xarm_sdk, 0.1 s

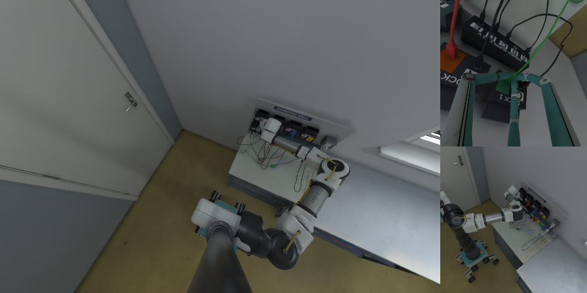R 737 -4 977, 51 20 -83, -16 98 14, 3, tips 0 -14 195, 2 5 200, -3 4 201. Base. Camera 34 19 1943, 38 18 -91, 41 -91 0
arm.set_servo_cartesian([736.9, -4.0, 976.8, 170.7, 32.3, -175.9])
arm.set_gripper_position(16)
arm.move_thumb(0.0, -13.8, 195.5)
arm.move_index(2.1, 4.7, 200.1)
arm.move_middle(-3.5, 4.0, 200.6)
base.move(0.0, 0.0, 0.0)

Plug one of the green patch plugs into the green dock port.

arm.set_servo_cartesian([746.7, -6.6, 977.0, 170.2, 32.7, -176.3])
arm.set_gripper_position(434)
arm.move_thumb(0.0, 27.3, 175.9)
arm.move_index(-54.7, -31.3, 152.2)
arm.move_middle(54.4, -31.1, 151.7)
base.move(0.0, -0.1, 0.0)
